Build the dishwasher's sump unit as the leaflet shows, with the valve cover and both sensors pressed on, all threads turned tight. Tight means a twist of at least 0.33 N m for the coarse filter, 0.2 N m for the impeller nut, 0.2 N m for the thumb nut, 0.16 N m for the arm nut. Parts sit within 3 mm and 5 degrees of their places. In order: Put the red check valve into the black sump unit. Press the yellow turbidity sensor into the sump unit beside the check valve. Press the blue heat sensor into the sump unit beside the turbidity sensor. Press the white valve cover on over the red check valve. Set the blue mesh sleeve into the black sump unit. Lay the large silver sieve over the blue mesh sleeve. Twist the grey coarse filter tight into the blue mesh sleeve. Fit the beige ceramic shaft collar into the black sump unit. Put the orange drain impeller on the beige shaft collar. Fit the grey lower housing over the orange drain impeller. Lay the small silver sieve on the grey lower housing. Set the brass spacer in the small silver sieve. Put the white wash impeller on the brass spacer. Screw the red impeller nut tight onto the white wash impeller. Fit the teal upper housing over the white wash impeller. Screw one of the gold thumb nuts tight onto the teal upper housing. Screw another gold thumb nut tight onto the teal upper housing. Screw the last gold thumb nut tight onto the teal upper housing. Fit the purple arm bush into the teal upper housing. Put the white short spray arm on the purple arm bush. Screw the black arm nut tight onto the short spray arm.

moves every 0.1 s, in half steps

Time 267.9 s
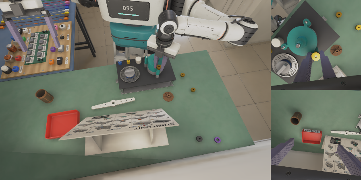C564 R398615358505588452599500512128e360591447 L526653358500600500583500444024e599603362

L500500500500604500500e497508497
L500500500500586500500
L500500500500562500510
L500500500500538500508
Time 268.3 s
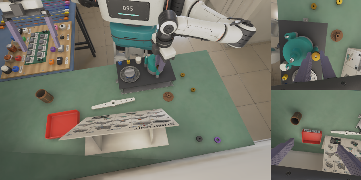C564 R398615358505588452599500512128e360591447 L526653358500600500533500406024e599605362

L500500500500518500500
L500500500500506500500
hold
hold
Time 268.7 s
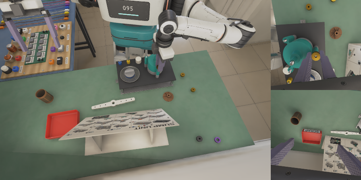C564 R398615358505588452599500512128e360591447 L526653358500600500525500403024e599606362

hold
hold
hold
hold
L500500500500456500500
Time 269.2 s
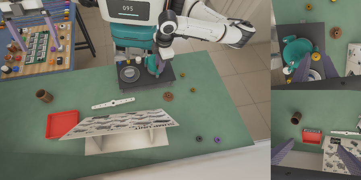C564 R398615358505588452599500512128e360591447 L526654358500600500525500403032e599606362

L500500500500410500500
L500500500500394500500e506482506
L500500500500394500500
L500500500500394500500
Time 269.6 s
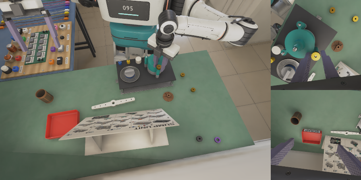C564 R398615358505588452599500512128e360591447 L526653358500600500583500445032e599603362

L500500500500392500500
L500500500500392500500
L500500500500394500500e503482506
L500500500500394500500
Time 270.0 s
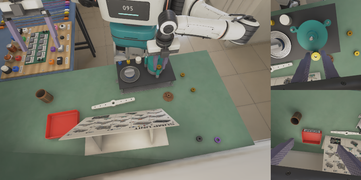C564 R398615358505588452599500511128e360591447 L526654358500600500598500522032e600601363

L500498500499392501500
L500500500499392501500
L500500500500394500500
L500500500500394500500e501486504
